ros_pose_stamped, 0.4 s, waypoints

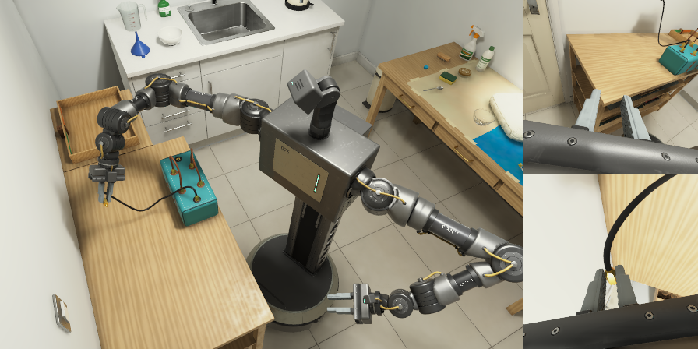R 606 -488 309, 55 27 -79, -83 25 -50, 15. L 343 328 256, 51 -75 -42, -83 -56 0, 30. Base. Camera 829 401 1428, -48 -39 -78, -66 75 4
right_pose: {position: {x: 0.6062, y: -0.4883, z: 0.3093}, orientation: {x: -0.609, y: 0.723, z: -0.079, w: 0.316}}
right_gripper: {position: 0.0155}
left_pose: {position: {x: 0.3429, y: 0.3284, z: 0.2561}, orientation: {x: 0.743, y: -0.397, z: 0.476, w: 0.254}}
left_gripper: {position: 0.0305}
base: {forward: 0.0000, left: 0.0000, turn_left: 0.000}

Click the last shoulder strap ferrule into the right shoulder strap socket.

right_pose: {position: {x: 0.5176, y: -0.5366, z: 0.3526}, orientation: {x: -0.760, y: 0.534, z: -0.163, w: 0.332}}
right_gripper: {position: 0.0000}
left_pose: {position: {x: 0.3422, y: 0.3282, z: 0.2566}, orientation: {x: 0.743, y: -0.397, z: 0.476, w: 0.253}}
base: {forward: 0.0002, left: 0.0000, turn_left: 0.000}
